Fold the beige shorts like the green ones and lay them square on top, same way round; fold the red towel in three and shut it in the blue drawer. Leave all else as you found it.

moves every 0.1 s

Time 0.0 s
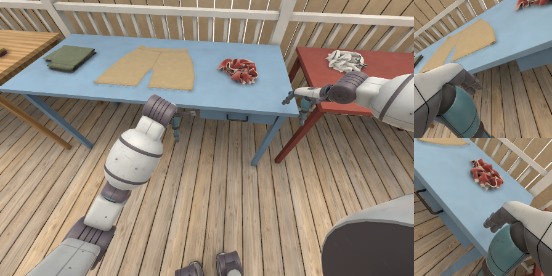C556 R608642384500600500475500597119t521486652i530630654m506630655e669550266 L462645365500600500525500403119t521513652i530370654m506370654e412640253 E485556

hold
R498498498500498500500t500503501i500497501m500496500e500483505 L501498501500501500500t500497501i500503501m500504500
R493495494500495500500t500507501i500493501m500493500e498457513 L502494503500503500500t500493501i500507501m500507500
R486490488500491500500t500510501i500490501m500490500e494437518 L503488505500507500500t500490501i500510501m500510500
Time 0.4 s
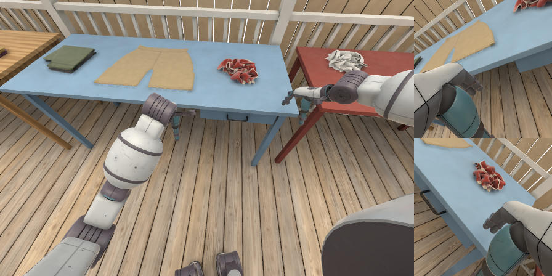C556 R606641383501600500471500596113t521491653i530624655m506625654e669542268 L462644365499600500522500402113t522509653i530376655m506375654e411640254 E485556

R480487481500487500500t500511501i500489500m500489500 L504483507500510500500t500489500i500511500m500511500
R477483476500484500500t500510500i500490500m500489500 L504479510500511500500t500490500i500510500m500511500
R476482473500482500500t500511500i500490500m500489500 L506478510500512500500t500490500i500510500m500511500
R476482473499482501500t500510500i500490500m500489500 L507476511500513499500t500489500i500510500m500511500
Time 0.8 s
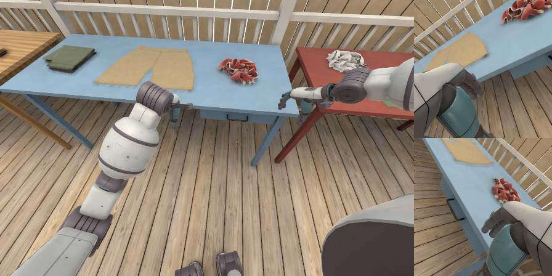C556 R597634373501600501450500586086t521505653i530611655m506612654e665516274 L465635369499600500505500400087t522496653i530389655m506389654e410636260 E485556

R475482473499482501500t500506500i500497500m500495500e484454510 L507476511500513499500t500494500i500509500m500505500
R474482473499481501500t500509500i500495500m500497500e496479496 L506476512500513499500t500495500i500504500m500505500
R474482472499481501500t500499500i500499500m500499500 L506477511500513500500t500501500i500499500m500501500
R474482472499481501500t500501500i500496500m500496500 L507476510500513500500t500491500i500504500m500504500
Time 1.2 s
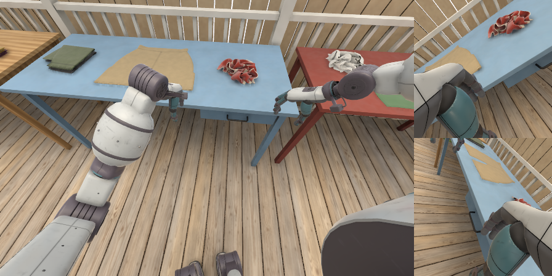C556 R588627362501600500430500571075t521511654i530606655m506607655e662504274 L468626374499600500487499401076t522491653i530394655m506394654e408630268 E485556

R474482472499481501500t500503500m500498500 L507476510501513500500t500499500i500501500m500501500
R474482474499481500500t501519498i500489499m500494499 L507477511500513499500t500498500i500501500m500501500
R475482475500482500500t500499500i500499500m500499500 L506479510500512499500t500486499i500509499m500506499
R479485479500485501500t500501500i500499500m500498500 L504481509500510500500t500499500i500501500m500501500
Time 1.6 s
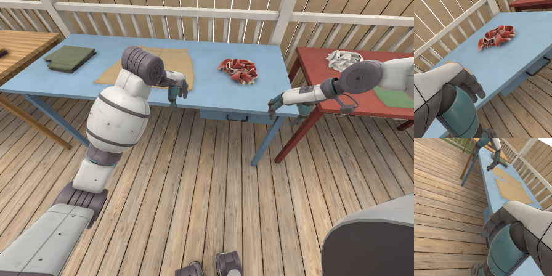C556 R577620352501600501414500551063t522518653i530600655m506603654e665509268 L470617378500600500469500405062t522482653i530401655m506398654e407624275 E485556

R484489484499489501500t499492500i500504500m500501500 L503487506500507500500t500502500i500499500
R491494491499493501500i500502500 L502492504500504500500
R496498497 Lt500504500
Rt500499500 L500499501
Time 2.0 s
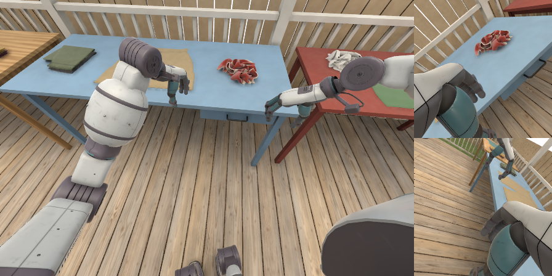C556 R574618349500600500410500544070t521513653i530603655m506603654e666511266 L471614380499600500464500407070t521487653i530397655m506397654e407621279 E485556

hold
hold
hold
B502502499
B504505498
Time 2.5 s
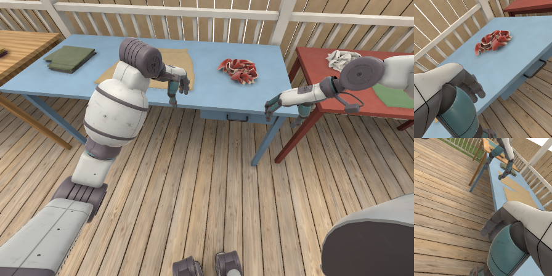C556 R574618349500600500410499544070t521513653i530603655m506603654e666511266 L471614380499600500464500407070t521487653i530397655m506397654e407622279 E485556

B506508496
B507510495
B509512494
B511514493
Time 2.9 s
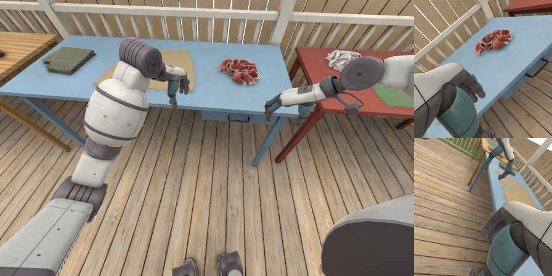C556 R574617349500600500410500544070t521513653i530603655m506603654e667511266 L471614380500600500464500407070t521487653i530397655m506397654e408621278 E485556

B513516491
R500500500 B515519490
B516521489
B518523488
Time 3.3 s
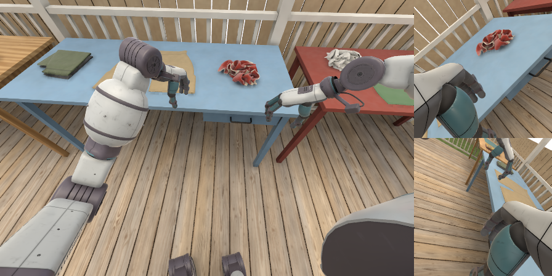C556 R574617348500600500410499544070t521513653i530603655m506603654e667511266 L471614380499600500464500407070t521487653i530397655m506397654e408621278 E485556

B519525487
B521527487
B522529486
B524531484
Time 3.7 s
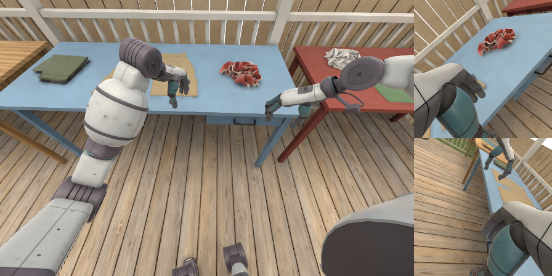C556 R574617348500600500410499544070t521513653i530603655m506603654e668511266 L471614380499600500464500407070t521487653i530397655m506397654e408621277 E485556

B526532483
B527534483
B527535482
B528536481
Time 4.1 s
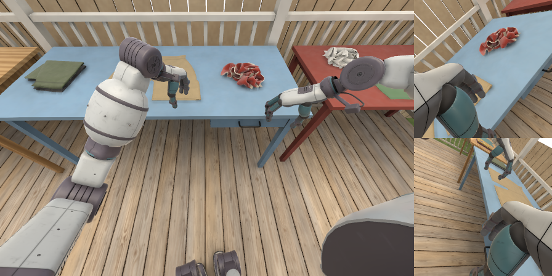C556 R574617348500600500410500544070t521513653i530603655m506603654e668511266 L471614380499600500464500407070t521487653i530397655m506397654e409621277 E485556

B530537481
B531539481
B531540480
B532540479
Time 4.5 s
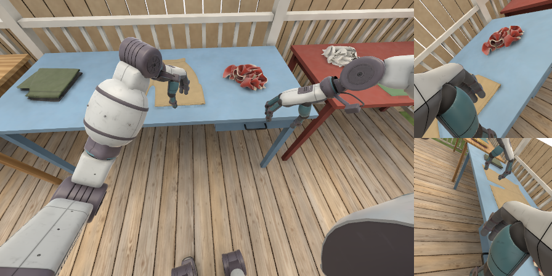C556 R574617348500600500410500544070t521513653i530603655m506603654e668511266 L471614380499600500464500407070t521487653i530397655m506397654e409621277 E485556

B532541479
B533541479
B533542478
B533542478
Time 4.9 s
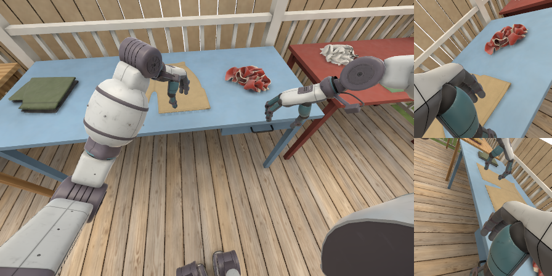C556 R574617348500600500410499544070t521513653i530603655m506603654e668511266 L471614380499600500464500407070t521487653i530397655m506397654e409621277 E485556

B533542478
B534542479
B534542479
B533542479
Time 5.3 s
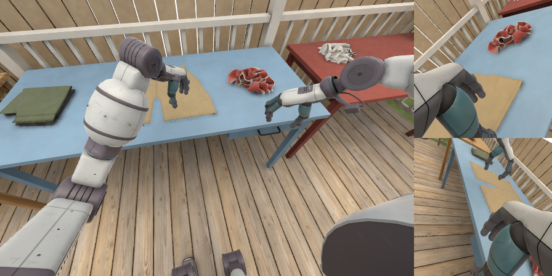C556 R574617348500600500410500544070t521513653i530603655m506603654e668511266 L471614380499600500464500407070t521487653i530397655m506397654e409621277 E485556

B532541478
B532541479
B532540479
B531539480
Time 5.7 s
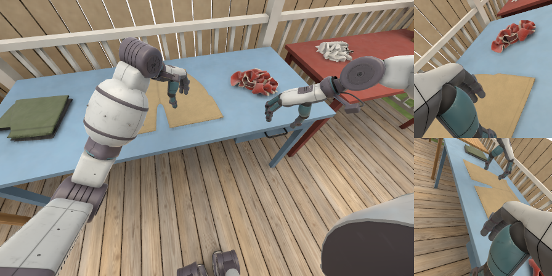C556 R574617349500600500410500544070t521513653i530603655m506603654e668511266 L471614380500600500464500407070t521487653i530397655m506397654e409621277 E485556

B530538480
B529537481
B528536482
B527535483
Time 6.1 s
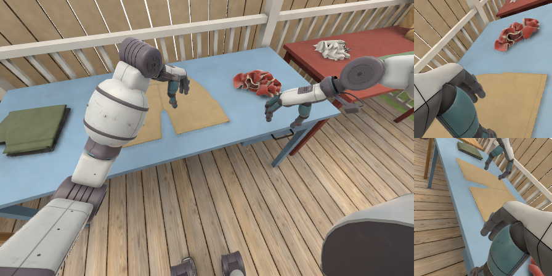C556 R574617348500600500410500544070t521513653i530603655m506603654e668511266 L471614380500600500464500407070t521487653i530397655m506397654e409621277 E485556

B526533483
B525532484
B524530485
B522528486
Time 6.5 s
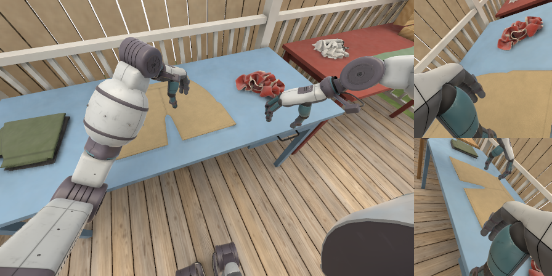C556 R574617348500600500410500544070t521513653i530603655m506603654e668511266 L471614380500600500464500407070t521487653i530397655m506397654e408621277 E485556

B520526486
B519524487
B517522488
B516520490
